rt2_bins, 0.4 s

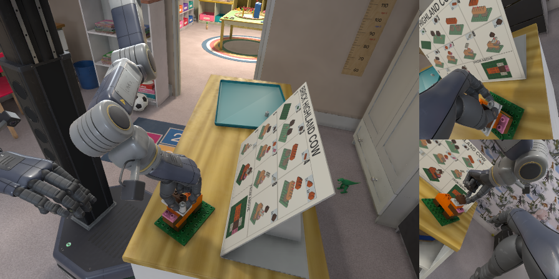R 345 -277 927, 43 8 -90, 85 30 44, 96, tips 15 -12 123, 21 106 124, 4 106 125, -13 107 122, -28 104 102. L 516 -140 892, 1 1 -100, -66 -75 -1, 3, tips 16 -34 124, 16 -60 125, 6 -46 63, -10 -43 56, -22 -42 51. Base. Camera 700 -406 1311, -35 71 -61, 88 48 6

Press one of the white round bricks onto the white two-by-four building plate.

0 128 128 128 128 128 128 0 128 128 128 128 128 128 128 128 128 128 128 128 128 128 128 128 128 123 128 128 128 255 128 126 127 128 130 127 128 128 128 128 128 128 128 128 128 128 128 128
